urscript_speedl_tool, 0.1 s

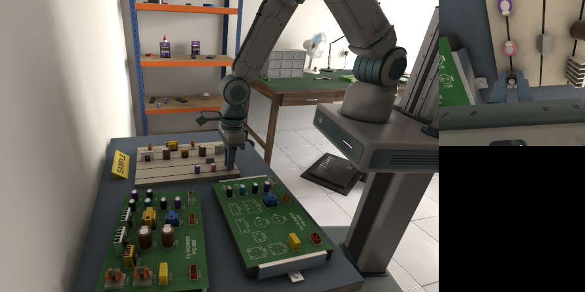R 45 388 649, 0 100 0, -25 0 97, 14. Camera 423, 2 45 89, 100 -4 0

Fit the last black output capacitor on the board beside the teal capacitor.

speedl(in_tool([0.001, -0.001, -0.019, 0.00, 0.00, 0.00]), a=5)
rq_move(254)
